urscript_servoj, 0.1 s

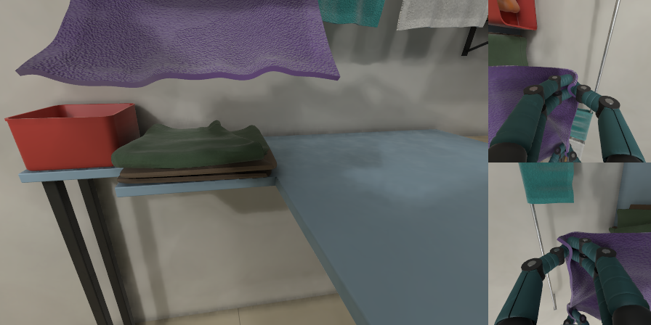R joints 95 47 -39 136 22 -115 -110, 534 -103 1155, 96 -2 -27, -27 0 -96, 0, tips 0 -6 146, 12 4 147, -12 5 148. L joints 124 62 -74 137 38 -98 -81, 533 87 1153, 96 -3 -27, 27 1 96, 0, tips 0 7 146, 12 -4 147, -12 -1 146. Torso joints 414. Base. Head -8 23. Camera 192 -14 980, 91 -14 -39, -15 -99 0
servoj([1.6620, 0.8221, -0.6858, 2.3695, 0.3799, -2.0135, -1.9209]) # right
rq_move(255) # right
set_thumb([0.000, -0.006, 0.146]) # right
set_index([0.012, 0.004, 0.147]) # right
set_middle([-0.012, 0.005, 0.148]) # right
servoj([2.1721, 1.0882, -1.2967, 2.3841, 0.6597, -1.7064, -1.4156]) # left
rq_move(255) # left
set_thumb([0.000, 0.007, 0.146]) # left
set_index([0.012, -0.004, 0.147]) # left
set_middle([-0.012, -0.001, 0.146]) # left
set_torso([0.414])
set_base([0.000, 0.000, 0.0000])
set_head([-0.1482, 0.3985])

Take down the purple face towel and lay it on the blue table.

servoj([1.7176, 0.8636, -0.7302, 2.3774, 0.4615, -2.0167, -1.8442]) # right
set_thumb([0.000, 0.025, 0.126]) # right
set_index([0.012, -0.019, 0.133]) # right
set_middle([-0.012, -0.020, 0.133]) # right
servoj([2.1797, 1.0896, -1.2828, 2.3898, 0.6959, -1.7138, -1.4120]) # left
set_thumb([0.000, -0.021, 0.127]) # left
set_index([0.012, 0.021, 0.133]) # left
set_middle([-0.012, 0.021, 0.133]) # left
set_base([0.000, 0.000, 0.0001])
